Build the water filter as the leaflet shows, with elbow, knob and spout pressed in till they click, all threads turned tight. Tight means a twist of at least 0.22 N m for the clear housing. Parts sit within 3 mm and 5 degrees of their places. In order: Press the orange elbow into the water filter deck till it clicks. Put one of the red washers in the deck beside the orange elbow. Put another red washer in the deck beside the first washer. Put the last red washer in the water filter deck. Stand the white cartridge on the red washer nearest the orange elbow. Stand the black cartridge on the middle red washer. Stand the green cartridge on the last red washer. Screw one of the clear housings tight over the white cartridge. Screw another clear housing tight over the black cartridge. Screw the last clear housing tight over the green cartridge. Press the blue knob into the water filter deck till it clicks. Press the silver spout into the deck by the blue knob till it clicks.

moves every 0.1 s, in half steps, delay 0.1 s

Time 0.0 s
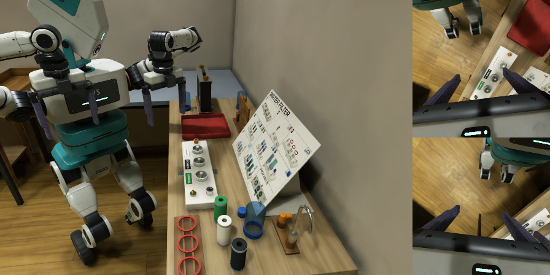C531 R401600425500600500573500568128e330546405 L467609462500600500573500568128e486554534

hold
R500496500 L500496500
R500488500e500488500 L500488500e500488500
R500474500e500472500 L500474500e500474500
R500464500e500462500 L500464500e500462500
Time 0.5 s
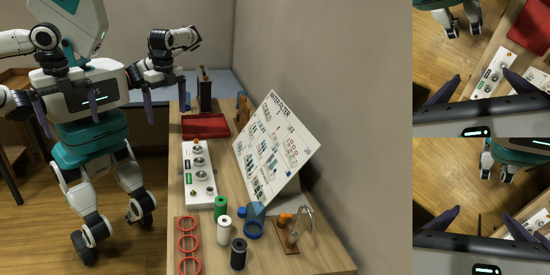C531 R401597425500600500573500568128e330543405 L467606462500600500573500568128e485551534

R500456500e500458500 L500456500e500458500
R500450500e501456501 L500448500e499456499
R500450500e501458501 L500450500e499456499
R500456500e500460500 L500458500e500458500
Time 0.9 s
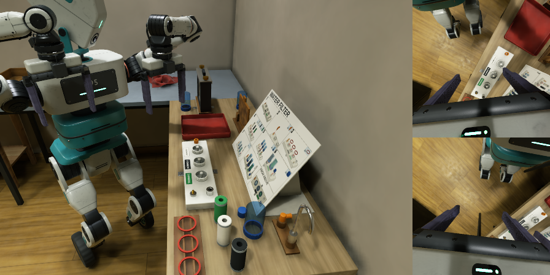C531 R401588425500600500573500568128e330536406 L467596462500600500573500568128e485544534

R500460500e500460500 L500462500e500460500
R500464500e500460500 L500464500e500462500
R500464500e500460500 L500462500e500462500
R500462500e500460500 L500460500e500460500
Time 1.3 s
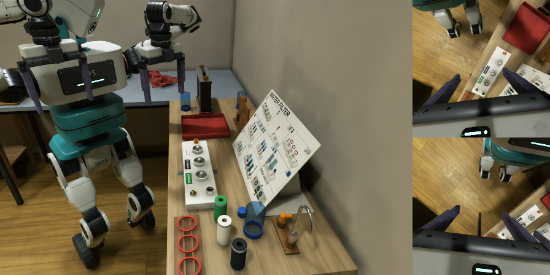C531 R401578425500600500573500568128e330525406 L467587462500600500573500568128e485533534

R500460500e500460500 L500460500e500460500
R500460500e500460500 L500460500e500460500
R500460500e500460500 L500460500e500460500
R500462500e500460500 L500462500e500460500
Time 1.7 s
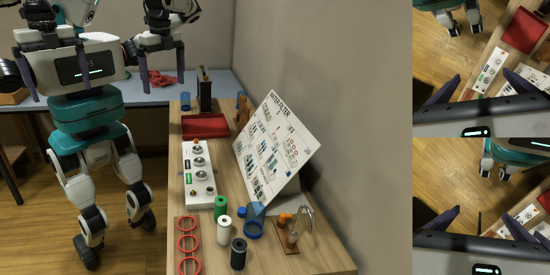C531 R401569425500600500573500568128e330516406 L467577462500600500573500568128e485524534

R500462500e500462500 L500462500e500460500
R500464500e500462500 L500464500e500462500
R500470500e500464497 L500472500e503464500
R500482500e499474496 L500484500e503476500
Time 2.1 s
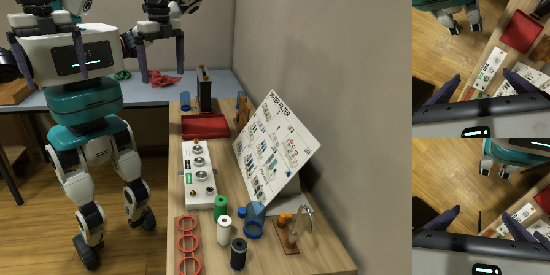C531 R401561425500600500573500568128e330507406 L467570462500600500573500568128e485515534

hold
hold
hold
R500498500
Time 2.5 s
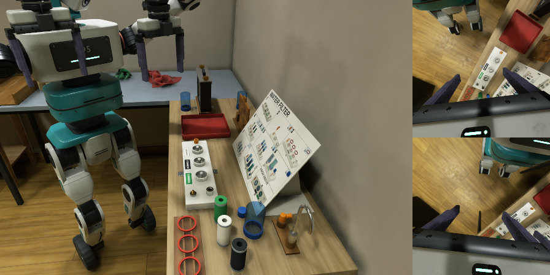C531 R401560425500600500573500568128e330506405 L467569462500600500573500568128e486514534

L500498500
B503500500
B513500500
B528500500
B541500500
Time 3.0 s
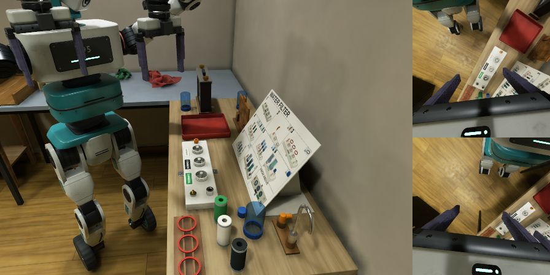C531 R402560424500600500573500568128e331506404 L468569461500600500573500568128e487514533

B550500499
B552500499
B547500500
B536500500
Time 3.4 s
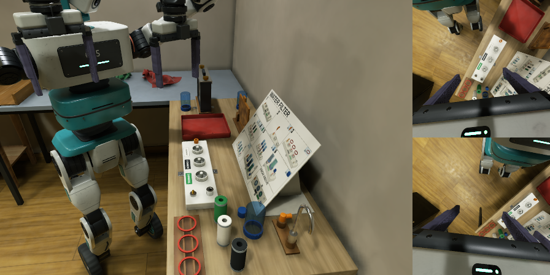C531 R418560406500600500574500568128e348506385 L485569443500600500573500568128e505514514

B521500500
B507500501
B500500508
B501500517
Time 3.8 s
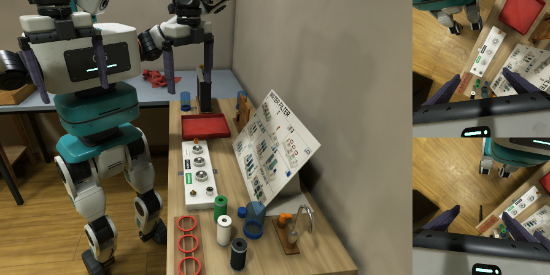C531 R424560400500600501573500568128e353506380 L490569438500600500573500568128e508514510

B505500528
L504502499 B508500538
B510500546
R501500501 B512501554
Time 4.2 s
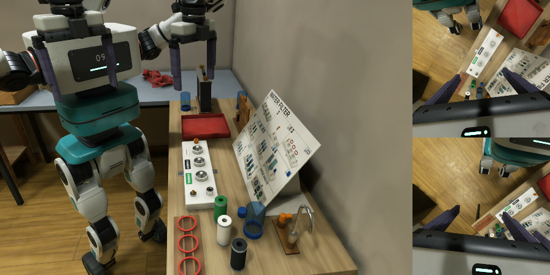C531 R432560402500600500568500574128e362506376 L495569444500600500568500574128e508514518

R501500501 B514501561
B514501567
L501500501 B515501572
B516501575
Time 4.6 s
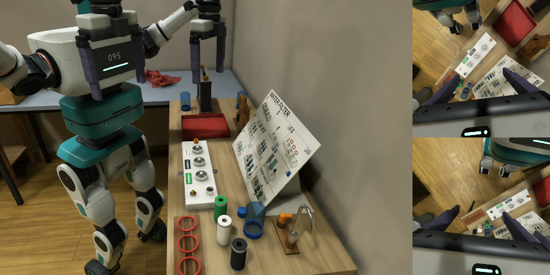C531 R452560407500600500553500585128e388506369 L506569461500600500553500585128e505514535

B516501577
R501500501 B516501578
B516501578
B515501575
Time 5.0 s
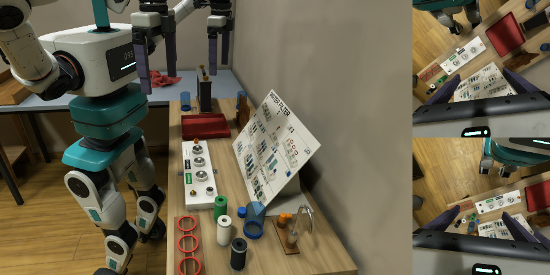C531 R478560421500600500528500596128e431506368 L515569487500600500528500596128e493514561

B515501571
B514501567
L500500500 B513501562
B511501554
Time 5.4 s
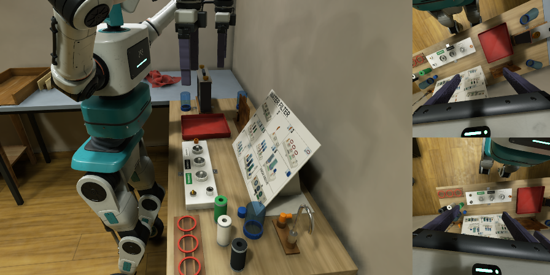C531 R495560437500600500507500600128e460506375 L518569510500600500507500600128e480514576

R499500499 B509500546
B507500538
L500500497 B506500528
B504500518
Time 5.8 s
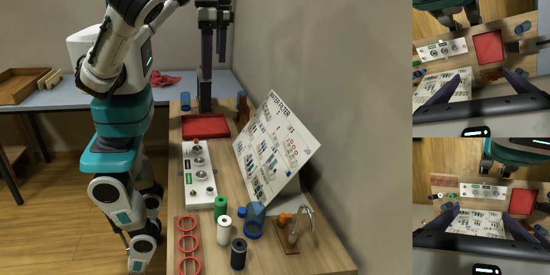C531 R504560449500600500493500600128e476506381 L516569524500600500493500600128e471514584

B502500508
R500500497 L500498497
hold
R499500499
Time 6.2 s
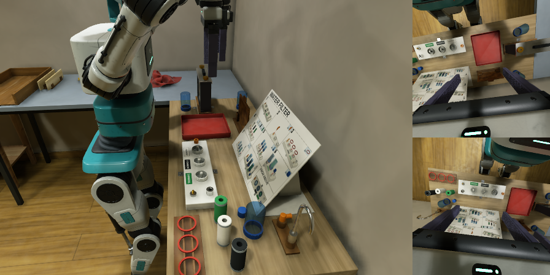C531 R505560451500600500491500600128e478506382 L516569526500600500491500600128e471514584

hold
hold
hold
R513518482500506500460 L484514518500488500460
R528536462500512500460 L468528539500472500460
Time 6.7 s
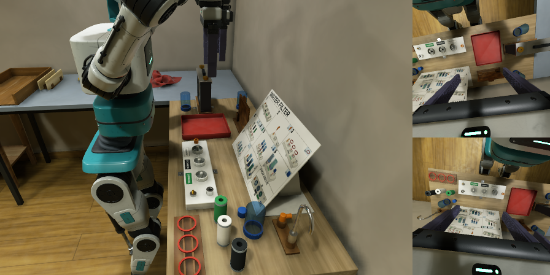C531 R505561450500600500492500600128e478507381 L516569526500600500490500599128e470515586

R538550447500520500460 L456538556500456500460
R547560436500526500460 L449544563500442500500
R550564430500530500460e494538459 L449546563500436500500e439524558
R548564429499534501466e491534462 L452544560500434503467e441524548
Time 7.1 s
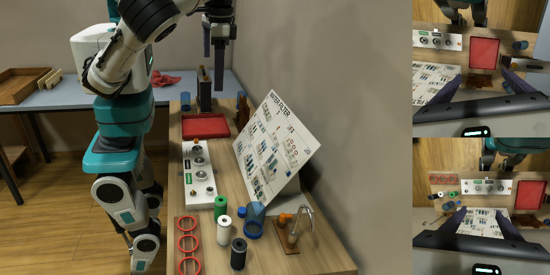C531 R513571439500600501506499600088e478514374 L507577537501600500460500591109e461519596

R548564429499538501500e492536466 L454540556500432503500e445528544
R548564429500540500500e494538467 L459538553501432501500e447534540
R550564430500542500500e496536473 L461536551501432501500e447538537
R550564433500544500500e500532480 L459536550501432501500e447542534
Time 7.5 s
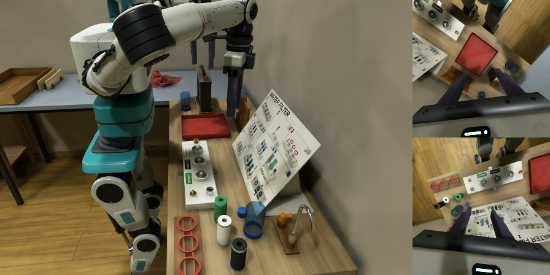C531 R524585424498600501534500594054e476522366 L497586550500600500420500559082e448525607

R552566436500546500500e505538482 L459534550500432500500e446548533
R552566436500548500500e510546485 L461534549500432500500e446554530
R552566433500548500500 L462536547501432501500e449556524
R551564432500546500500e507538490 L464536549501432501500
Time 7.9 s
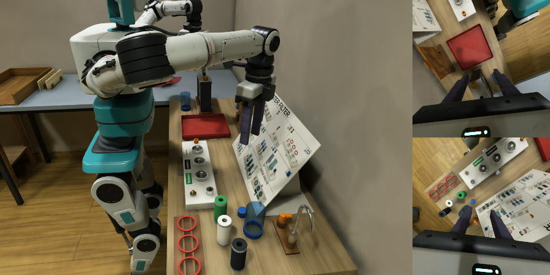C531 R535600409498600502565500576054e477531361 L488594561501600499401501511076e436537614

R548564432499544499500e510544490 L465536547501432501500
R548566432499542499500e513538496 L466538549501432501500
R551568435501542499500e520526506 L471542550501432501500
R552570445501540499500 L473544550500432500500e445572500
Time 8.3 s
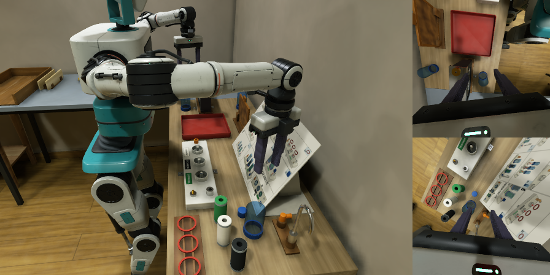C531 R546615393498600503587501550054e480540360 L480603571500600500409500459076e424552618

R556578463500538500500 L478550552500432500500e441558493
R556584483500536500500 L478556555501432501500e439544489
R544580500500530497500 L486564558501434501500e441534487
R529570511500522497500 L489570558501436501500e451522486
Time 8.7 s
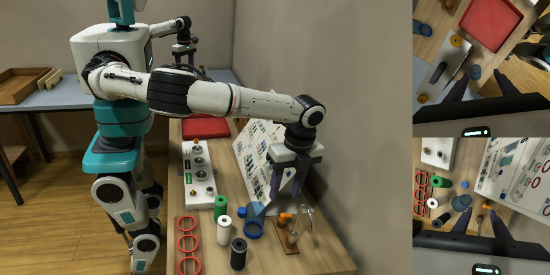C531 R558632384498600504598501521054e488546366 L475614583500600499442500418076e410566616

R514544512 L490570548503444500500e461514488
R506520506500502497500 L496564534501456499500
R501506501 L500542517501476499500
R500502500500500500500 L500520506501492499500
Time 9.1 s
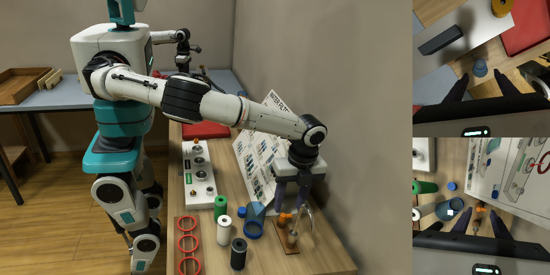C531 R562643385499600504599500511054e493551369 L473629594500600500482500402076e401570614

hold
hold
R500498503 L501500499
hold
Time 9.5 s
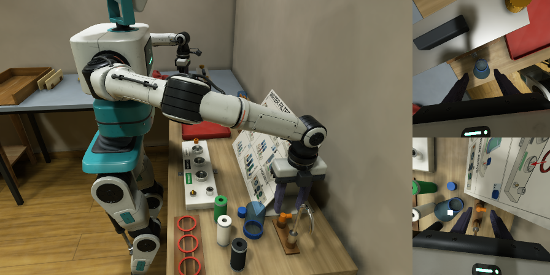C531 R562643385499600504599500511054e493551369 L473632594500600500486500401076e400570614

hold
hold
R500524500
R499548501
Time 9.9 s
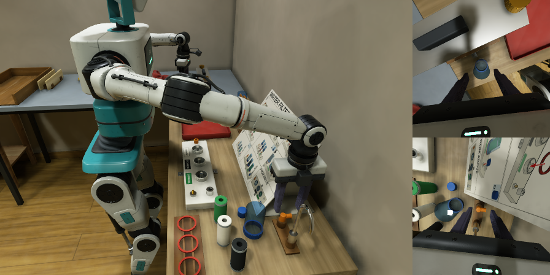C531 R562645386499600504599500511054e493552370 L473632594500600500485500401076e401570614

R499546501
R500528500
R500512500
R500504500
